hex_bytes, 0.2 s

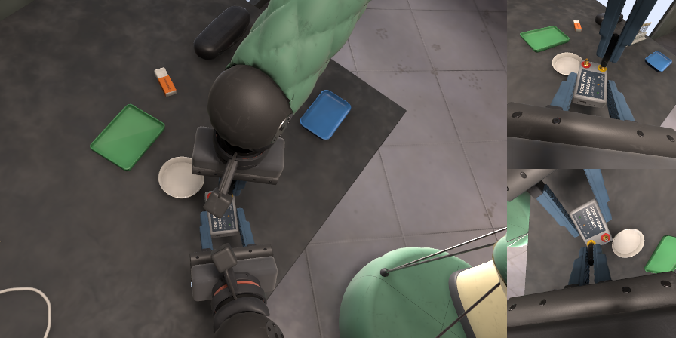R 48 572 249, 0 100 0, -100 0 8, 8. L 41 611 210, -14 41 90, 99 0 15, 44. Camera 700, 13 89 44, 99 -14 0

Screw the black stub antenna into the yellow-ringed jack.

8067FC7F980F80586FFFB8028027FC7FF800800AFF
